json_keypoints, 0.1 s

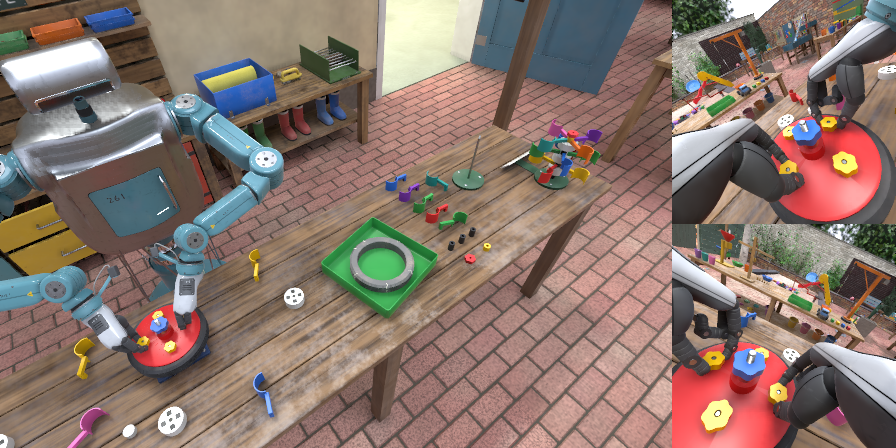R 517 -137 103, 1 30 -95, 100 -7 -1, 6, tips 8 34 123, 18 66 125, 7 45 63. L 519 -28 103, -11 -28 -95, -93 36 0, 8, tips 22 -32 124, 15 -66 124, 7 -45 63. Base. Camera 1160 55 946, -59 37 -72, 57 82 -4
{"right": {"points": [515.9, -173.3, 217.5, 504.1, -135.9, 103.3, 530.5, -137.9, 103.0], "thumb": [7.7, 34.1, 122.6], "index": [17.8, 66.3, 124.7], "middle": [6.7, 44.8, 62.9]}, "left": {"points": [532.8, 5.4, 217.9, 506.2, -23.1, 103.5, 532.7, -33.4, 103.4], "thumb": [21.5, -31.8, 124.0], "index": [15.0, -65.7, 124.3], "middle": [6.7, -44.9, 62.9]}, "base": [0.0, 0.0, 0.000]}

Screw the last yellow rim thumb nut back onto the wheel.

{"right": {"points": [509.4, -170.6, 217.3, 508.9, -132.3, 103.2, 528.3, -137.3, 103.2], "thumb": [23.7, 59.1, 112.6], "index": [19.0, 44.9, 117.3], "middle": [6.7, 44.9, 62.9]}, "left": {"points": [539.9, 5.0, 217.6, 511.9, -21.7, 103.5, 529.1, -31.9, 103.5], "thumb": [15.3, -57.3, 113.0], "index": [18.8, -43.3, 116.4], "middle": [6.7, -44.9, 62.8]}, "base": [0.0, -0.1, 0.000]}
